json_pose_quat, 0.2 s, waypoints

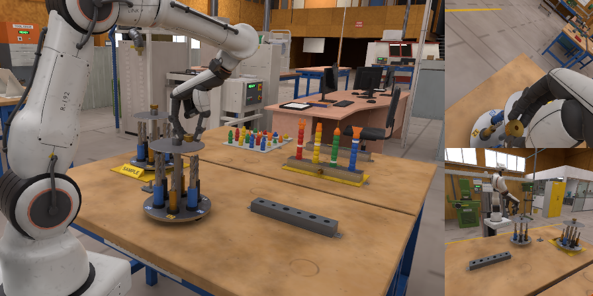R 511 -99 290, -1 0 -100, 10 99 0, 24, tips 21 42 177, 34 87 179, 9 87 178, -14 60 80, -31 59 72. Base. Camera -402 -498 539, 91 30 -28, 32 -95 3
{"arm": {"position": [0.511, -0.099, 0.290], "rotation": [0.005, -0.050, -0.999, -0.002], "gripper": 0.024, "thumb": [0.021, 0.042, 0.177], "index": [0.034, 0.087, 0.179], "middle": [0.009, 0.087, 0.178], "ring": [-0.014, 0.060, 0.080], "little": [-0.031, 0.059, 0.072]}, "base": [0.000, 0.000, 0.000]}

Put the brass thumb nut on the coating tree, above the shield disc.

{"arm": {"position": [0.551, -0.062, 0.303], "rotation": [0.007, 0.002, -1.000, -0.007], "gripper": 0.009, "thumb": [0.024, 0.065, 0.170], "index": [0.032, 0.074, 0.174], "middle": [0.009, 0.077, 0.174], "little": [-0.030, 0.059, 0.072]}}
